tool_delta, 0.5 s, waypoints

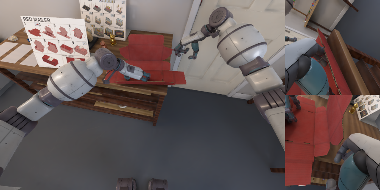R 275 483 604, 3 99 -15, -89 9 45, 29, tips 24 24 133, 24 92 135, 8 54 92. L -36 544 470, 8 91 40, -99 4 12, 102, tips 18 2 153, 28 -121 155, 6 -119 154. Base. Camera 1346, 0 84 54, 100 0 0

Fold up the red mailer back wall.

R474578530509506451501t500499499i500500500m500500500 L504502516500501500498t504499501i502501500m500501500 B500500500
